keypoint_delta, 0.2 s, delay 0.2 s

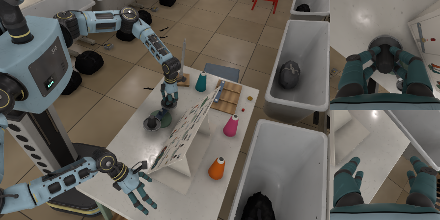R -38 811 318, 61 77 -18, 18 -36 -92, 106, tips 18 -61 131, 19 61 131, -19 61 131, -19 -61 131. L 49 864 850, 0 100 0, 46 0 -89, 18, tips 19 17 130, 19 -17 131, -19 -17 130, -19 18 131. Base. Camera 942, 2 74 67, 100 -3 0

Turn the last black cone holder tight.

R500500500i500500500m500500500 L500500500474499512525499488t499492497i500514495m500512495r500487495 B500500500
